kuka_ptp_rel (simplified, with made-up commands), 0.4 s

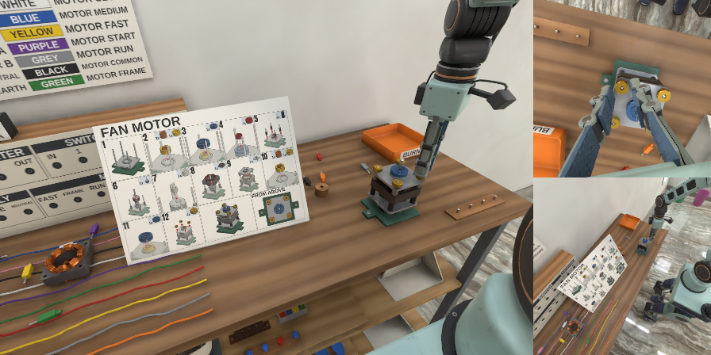R joints 41 19 9 118 -4 43 -57, 376 -224 145, 0 0 -100, -47 88 0, 25. Torso joints 405. Base. Camera 16 244 489, 77 -24 -59, -33 -94 -6

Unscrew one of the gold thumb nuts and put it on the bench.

PTP_REL {A1 -8.05, A2 -0.53, A3 -9.20, A4 0.08, A5 4.35, A6 0.01, A7 47.87}
